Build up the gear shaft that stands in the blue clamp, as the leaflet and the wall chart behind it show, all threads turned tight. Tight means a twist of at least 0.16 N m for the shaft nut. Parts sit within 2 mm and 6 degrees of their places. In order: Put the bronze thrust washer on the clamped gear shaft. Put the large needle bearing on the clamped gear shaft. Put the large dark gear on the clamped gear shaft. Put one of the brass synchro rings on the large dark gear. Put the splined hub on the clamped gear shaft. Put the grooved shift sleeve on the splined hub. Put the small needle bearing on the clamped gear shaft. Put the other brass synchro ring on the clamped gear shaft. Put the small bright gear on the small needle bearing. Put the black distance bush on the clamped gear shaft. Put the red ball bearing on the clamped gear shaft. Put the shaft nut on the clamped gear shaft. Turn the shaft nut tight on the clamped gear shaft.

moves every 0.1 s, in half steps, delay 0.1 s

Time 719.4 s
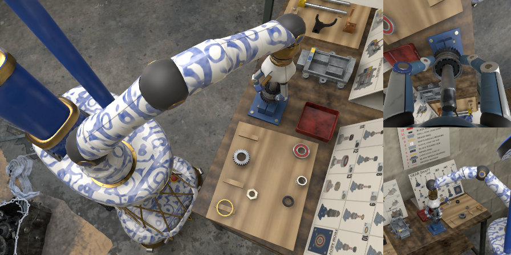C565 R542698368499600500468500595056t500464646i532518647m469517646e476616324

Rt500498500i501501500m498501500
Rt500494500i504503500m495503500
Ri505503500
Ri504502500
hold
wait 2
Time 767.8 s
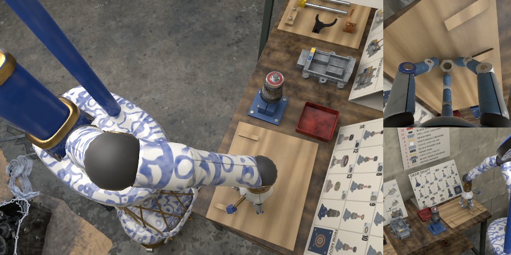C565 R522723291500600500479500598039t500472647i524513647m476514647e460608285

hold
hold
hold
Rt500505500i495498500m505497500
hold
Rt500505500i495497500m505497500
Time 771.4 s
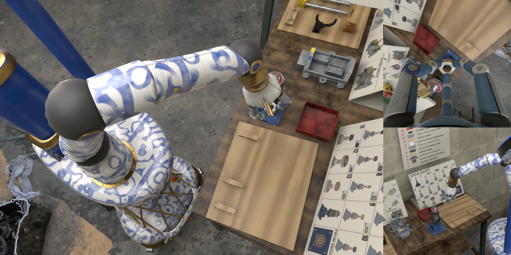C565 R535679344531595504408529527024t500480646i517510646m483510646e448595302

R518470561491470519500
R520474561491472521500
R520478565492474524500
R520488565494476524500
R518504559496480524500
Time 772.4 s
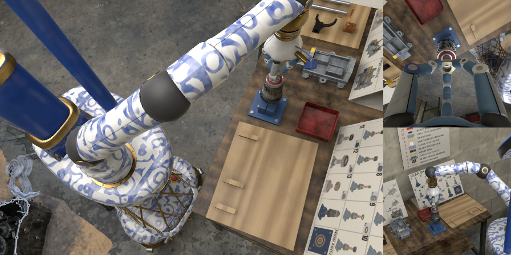C565 R541674368500600499400500491024t500480646i517510646m483510646e477616318

R500508500500500496500
R500518500500500494500
R498520500
R498520500500502498500
R500516500
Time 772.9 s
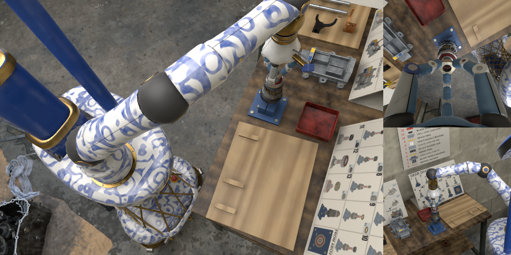C565 R542677368503600500400503491024t500480646i517510646m483510646e477615317

R500512500
R500508500
hold
hold
R500502500500542500500
R500502500502586500500
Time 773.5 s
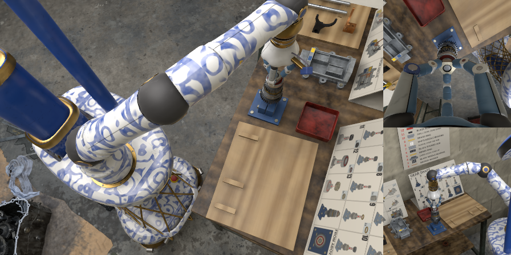C565 R542679368503600500400503492024t500480646i518510646m483510646e477615316

R500502500502604500500t500516492i480490489m519488489
R500502500502606498500
R500502500502606498500
R500502500502606500500
R500502500504606500500
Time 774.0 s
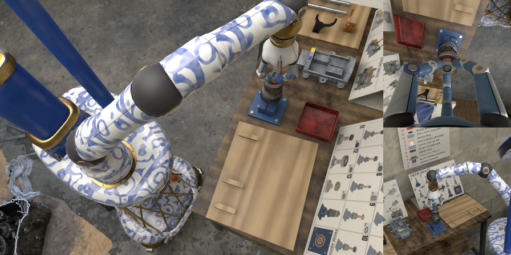C565 R542679368504600499430503572024t500480646i517510646m483510646e474612320

R500502500502604498500
R500502500502606498500
R500502500502606500500
R500502500502608500500
R500502500502606498500
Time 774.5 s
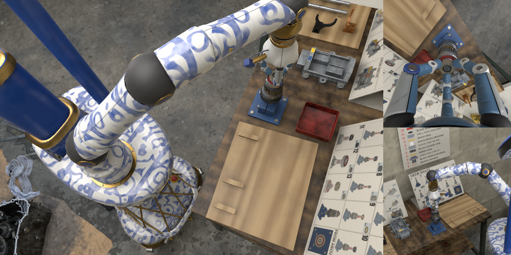C565 R542679368503600499520500598024t500480646i517510646m483510646e471610325

R498502500502604498500
R498502500504606498500e493494510
R500502500504606498500
R500502500502604498500
R500502500502604500500
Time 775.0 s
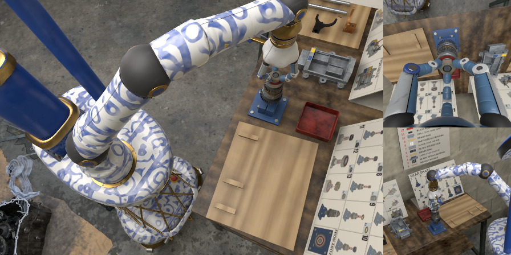C565 R542679368503600500593497538024t500480646i517510646m483510646e469609328

R500502500502606500500
R500502500502606498500
R500500500502606498500
R500500500502604498500
R500502500502604498500
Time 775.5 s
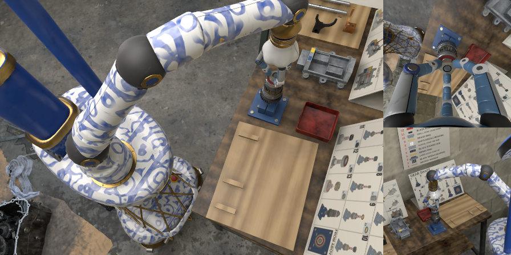C565 R542679368503600499583497445024t500480646i517510646m483510646e467608333

R500500500502606498500
R500500500502604498500
R500500500502604498500
R500500500502604498500
R500500500502606498500
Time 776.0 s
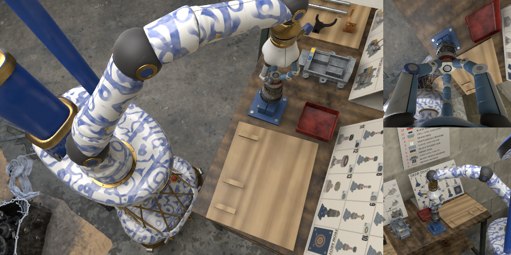C565 R542679368503600499502499400024t500480646i517510646m483510646e465608337

R500500500502604498500
R500500500502604498500
R500500500502598498500t500511495i485491493m515491492
R500500500502560498500t500504499i495497498m505497498
R500500500500522500500t500499500i501500500m499500500
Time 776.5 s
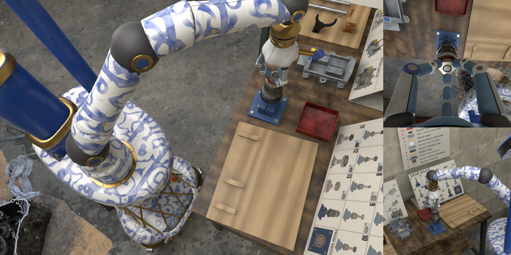C565 R542680368503600499419502441024t500480646i517510646m483510646e463608342

Rt500499500i501501500m499500500
R500502500t500499500m498501500
Rt500498500i501501500m498501500
Rt500495500i504503500m495503500
Rt500494500i505503500
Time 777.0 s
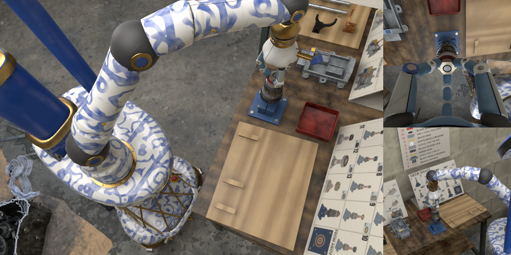C565 R542680368503600499414502449029t500477646i520511647m481512647e463608342

Rt500496500i504502500
Ri502501500
Rm499500500
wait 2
R500500500500456500500
R500500500498412500500
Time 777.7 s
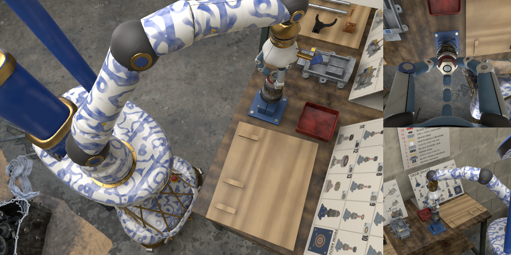C565 R542680368503600499414502449040t500472646i524514647m476514647e463608342

R500498498498394500500
R498498500498394502500
R498498500498394502500
R500500500498396502500
R500500500498394500500
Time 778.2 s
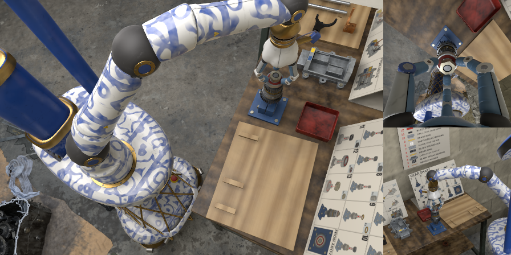C565 R541680368503600499487500401040t500472646i524514647m476514647e465608338

R500500500498394500500
R500498498498394502500
R500500498498394502500
R500500500498394502500
R500498500498394502500
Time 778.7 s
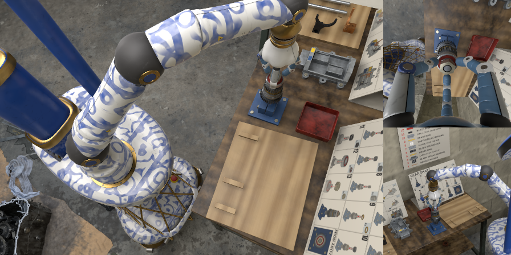C565 R542680368503600499576497435040t500472646i524514647m476514647e466608334

R500500500498394502500
R500500500498394500500
R500500500498394500500
R500500500498394502500e513506479
R500500500496396502500
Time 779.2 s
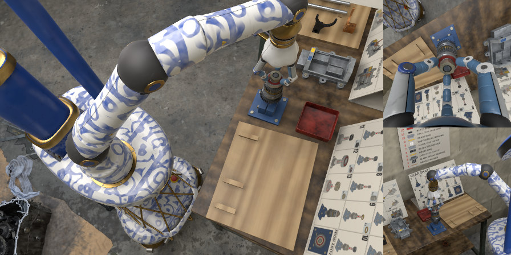C565 R541680368504600499596497528040t500472646i524514647m476514647e468608330

R500500500498394502500
R498498500498394502500
R500500498498394500500
R500500500498394500500
R500500500498394502500
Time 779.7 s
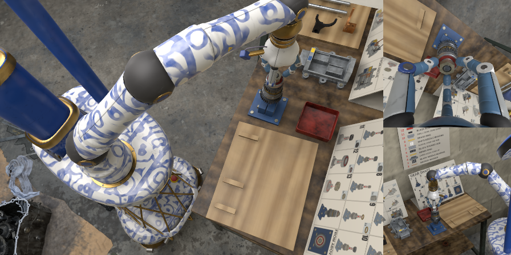C565 R542680368503600499531500595040t500472646i524514647m476514647e471610325

R500498500496394502500
R500500500496392500500
R500500500498396500500
R500500500498394502500
R500500500498394502500
